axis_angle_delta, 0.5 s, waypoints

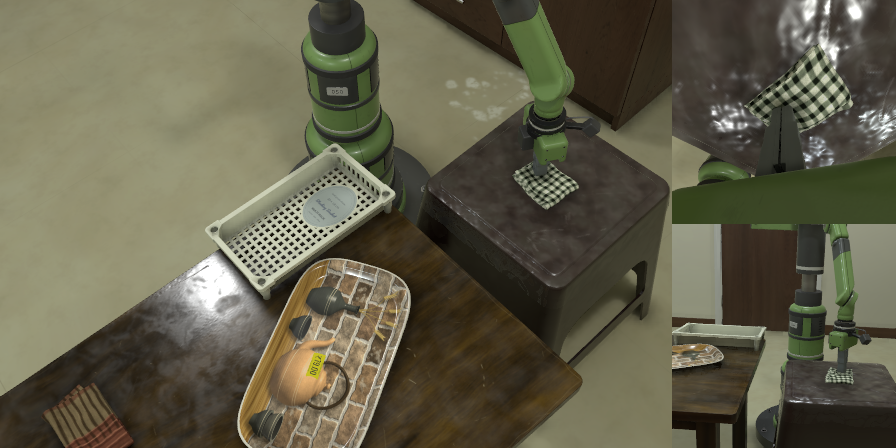R 458 115 479, 4 1 -100, 87 -50 3, 0. Camera 1000 -684 1648, -50 30 -81, 62 78 -9

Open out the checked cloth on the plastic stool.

position: 0.0 0.0 -1.3
